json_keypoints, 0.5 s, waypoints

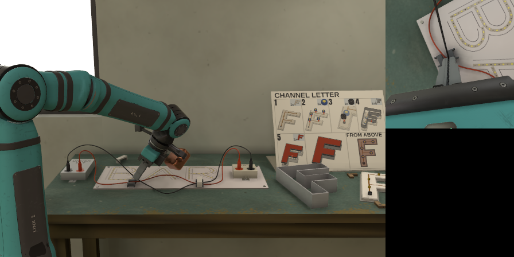R 482 -209 31, 15 53 -83, 96 -27 0, 2. Camera -915 -343 533, 97 -3 -24, -3 -100 0
{"arm": {"points": [463.8, -273.2, 130.9, 471.1, -206.6, 30.7, 492.2, -212.4, 30.8]}}

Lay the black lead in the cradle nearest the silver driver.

{"arm": {"points": [474.6, -209.6, 135.4, 480.8, -158.0, 26.8, 499.9, -164.1, 26.9]}}
